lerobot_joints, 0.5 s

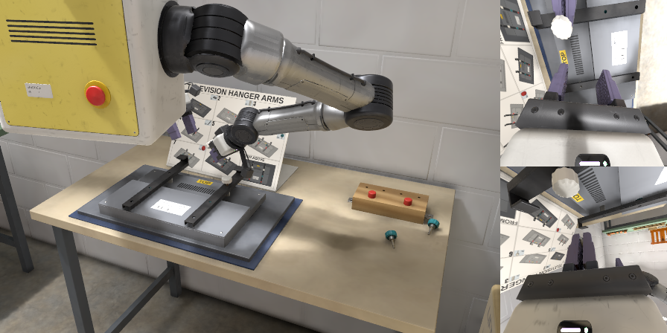R joints 52 51 -96 120 26 -31 32, 398 -105 963, 36 62 -70, -87 50 0, 4. L joints 64 27 -89 105 85 -66 134, 408 -3 1021, -23 -40 -89, -87 49 0, 48. Torso joints 502. Base. Camera -749 -486 1531, 87 22 -45, 24 -97 -1
{"right_j1.pos": 52.1, "right_j2.pos": 50.8, "right_j3.pos": -96.2, "right_j4.pos": 120.3, "right_j5.pos": 26.3, "right_j6.pos": -31.4, "right_j7.pos": 32.4, "right_grip.pos": 4, "left_j1.pos": 64.4, "left_j2.pos": 27.3, "left_j3.pos": -88.7, "left_j4.pos": 104.8, "left_j5.pos": 84.8, "left_j6.pos": -65.7, "left_j7.pos": 133.6, "left_grip.pos": 52, "t1.pos": 502.3, "forward.pos": 0.0, "left.pos": 0.0, "turn_left.pos": 0.0}

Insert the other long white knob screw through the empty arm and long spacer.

{"right_j1.pos": 46.0, "right_j2.pos": 39.1, "right_j3.pos": -91.2, "right_j4.pos": 115.1, "right_j5.pos": 18.2, "right_j6.pos": -28.3, "right_j7.pos": 34.1, "right_grip.pos": 0, "left_j1.pos": 61.1, "left_j2.pos": 33.7, "left_j3.pos": -85.3, "left_j4.pos": 105.8, "left_j5.pos": 89.7, "left_j6.pos": -61.4, "left_j7.pos": 129.5, "left_grip.pos": 52, "t1.pos": 502.5, "forward.pos": 0.0, "left.pos": -0.2, "turn_left.pos": 0.0}
